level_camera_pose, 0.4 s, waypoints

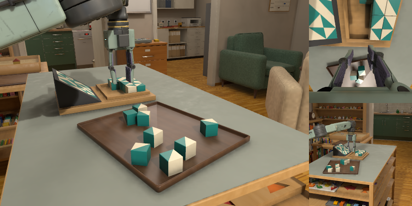R -109 175 766, 1 100 0, 90 -1 43, 40. Base. Camera 272, -1 33 94, 100 2 0
R473544441501600500590499543040 B500500500

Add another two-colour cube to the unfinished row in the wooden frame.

R487544402500600500589500545040
